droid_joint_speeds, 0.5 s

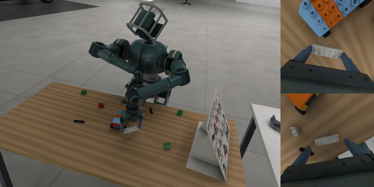R joints 108 1 -108 112 101 -68 120, 286 57 56, 0 0 -100, -24 -97 0, 110. L joints 101 24 -115 72 -74 74 -87, 562 154 51, 0 0 -100, -77 64 -1, 95. Torso joints 231. Base. Camera 1407 548 828, -80 -33 -50, -42 90 7

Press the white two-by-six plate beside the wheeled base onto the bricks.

[0.00, 0.00, 0.00, 0.00, 0.00, 0.00, 0.00, 0.00, 0.36, -0.10, -0.02, 0.32, 0.22, 0.09, 1.48, 0.23, 0.000, 0.000, 0.000, 0.000]
